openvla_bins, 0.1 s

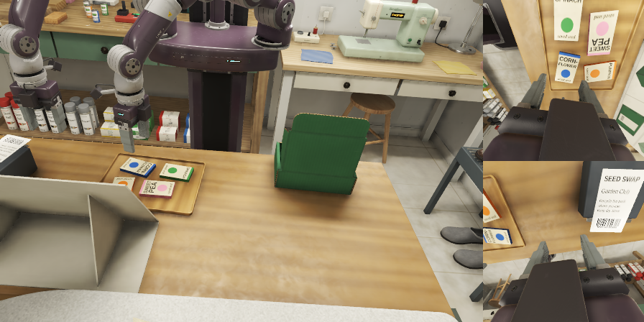R -517 -95 900, -6 78 62, -100 -7 -1, 65. L -287 -57 927, -7 78 62, -30 57 -76, 66. Base. Camera 1473, 7 -78 -62

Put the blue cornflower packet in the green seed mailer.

128 128 128 128 128 128 176 128 128 128 128 128 128 179 131 122 128
